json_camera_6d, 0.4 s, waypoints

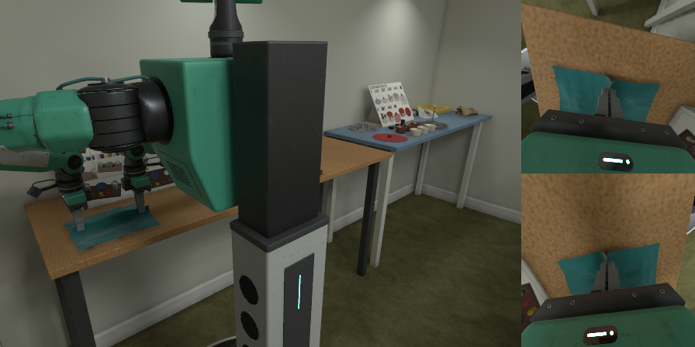R -398 114 1112, 1 94 35, 64 27 -72, 2. L -542 158 1001, 0 94 35, -64 -27 72, 2. Base. Camera 523, -1 -94 -35
{"right": {"position": [-0.398, 0.114, 1.112], "rotation": [0.772, -0.227, 0.594, 0.635, 0.266, -0.725], "gripper": 0.002}, "left": {"position": [-0.542, 0.158, 1.001], "rotation": [-0.767, 0.229, -0.599, -0.641, -0.267, 0.719], "gripper": 0.002}, "base": [0.000, 0.000, 0.000]}

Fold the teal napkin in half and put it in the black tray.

{"right": {"position": [-0.398, 0.079, 1.099], "rotation": [0.772, -0.228, 0.593, 0.635, 0.265, -0.725], "gripper": 0.000}, "left": {"position": [-0.542, 0.122, 0.989], "rotation": [-0.767, 0.229, -0.599, -0.641, -0.266, 0.719], "gripper": 0.000}, "base": [0.000, 0.000, 0.000]}
